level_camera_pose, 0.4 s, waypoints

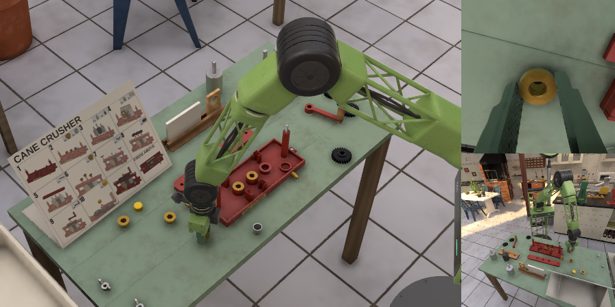R -64 1482 1022, 0 100 0, 27 0 96, 33. Base. Camera 1499, 0 74 67, 100 -1 0
R484871506500600500527500596033 B500500500

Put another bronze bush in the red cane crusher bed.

R489836512500600500527500596022
